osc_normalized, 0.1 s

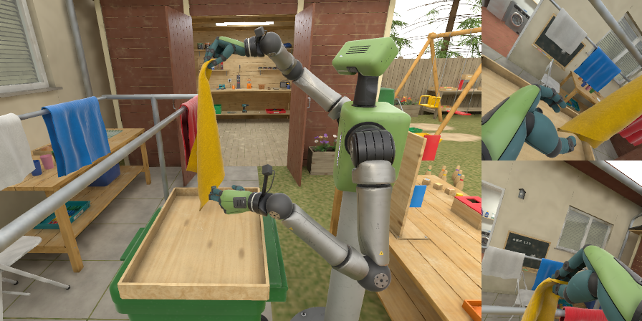R 582 105 1479, 66 34 -67, 74 -13 66, 0, tips 14 36 126, 25 50 125, 4 52 126, -10 43 56, -22 42 50. L 482 264 1080, 56 -81 -20, -82 -57 -1, 52, tips 15 -13 124, 24 -80 125, 6 -80 125, -10 -40 66, -22 -39 59. Camera 217 979 1473, 26 -90 -36, -96 -27 -1

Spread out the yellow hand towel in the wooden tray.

[-0.004, -0.004, 0.000, -0.068, -0.035, 0.091, 1.00, 0.000, 0.000, 0.000, 0.000, 0.000, 0.000, 0.000, 0.000, 0.000, 0.000, 0.000, 0.000, 0.000, 0.000, 0.000, 0.000, 0.000, 0.000, 0.000, 0.000, 0.000, -0.08, 0.000, 0.000, 0.000, 0.000, 0.000, 0.000, 0.000, 0.000, 0.000, 0.000, 0.000, 0.000, 0.000, 0.000, 0.000]
